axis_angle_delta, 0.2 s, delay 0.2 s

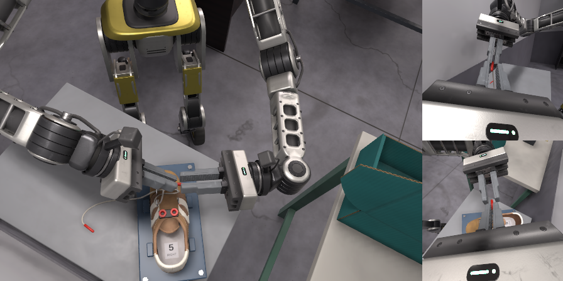R 553 -42 1073, 28 75 -61, 94 -10 31, 5. L 558 -10 1068, -12 -99 5, -94 9 -32, 16. Base. Camera 728 -59 1647, -38 18 -91, 22 97 9

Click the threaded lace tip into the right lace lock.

right position: 0.2 -1.0 -0.8; rotation: -0.98 0.11 0.14 9.1; gripper: 0.0
left position: 0.3 2.8 -1.8; rotation: 0.84 -0.49 0.21 2.1
base: 0.0 0.0 0.0
